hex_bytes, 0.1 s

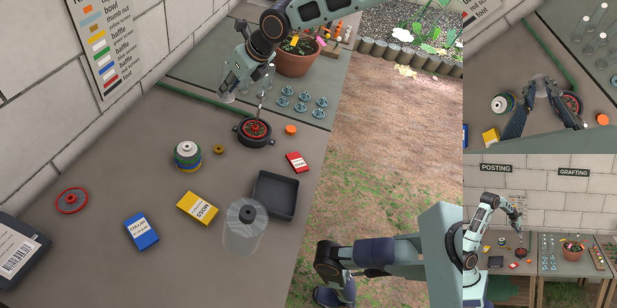R 25 489 632, -33 88 33, 71 0 71, 23. Base. Camera 666, 6 78 63, 100 -8 0

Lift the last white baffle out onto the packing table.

7FC7AC8E98168037E7E72800800800
